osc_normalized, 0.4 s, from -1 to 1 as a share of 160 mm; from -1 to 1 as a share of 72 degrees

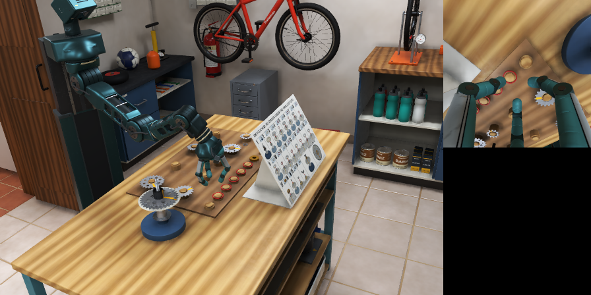R 665 206 108, -1 0 -100, -73 -69 1, 45, tips 0 -32 153, 26 15 152, -26 15 152. Base. Camera 1751 -420 849, -76 47 -45, 56 83 -7

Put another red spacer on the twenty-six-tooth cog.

[-0.039, 0.125, -0.220, 0.002, -0.003, -0.025, 0.35, 0.000, 0.000, 0.000, 0.000, 0.000, 0.000, 0.000, 0.000, 0.000, 0.000, 0.000, 0.000]
